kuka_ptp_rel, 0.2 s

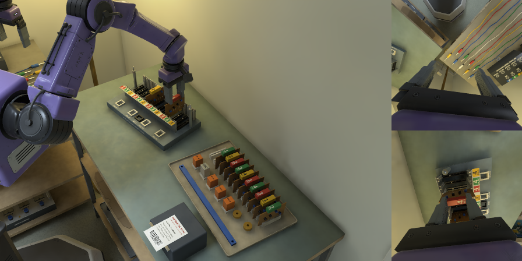R joints 137 2 -15 92 26 -55 -74, 536 -353 133, 0 0 -100, -93 37 0, 43. L joints 137 53 56 114 85 103 -160, 443 217 266, 0 0 -100, 0 100 0, 94. Torso joints 744. Base. Camera -435 -858 1018, 66 29 -69, 40 -91 0

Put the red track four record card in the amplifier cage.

R: PTP_REL {A1 -1.34, A2 0.34, A3 0.30, A4 -0.05, A5 -0.40, A6 1.62, A7 -0.54}
R: GRIP(29.7)
L: PTP_REL {A1 0.03, A2 0.02, A3 0.01, A4 0.05, A5 0.00, A6 0.01, A7 0.03}
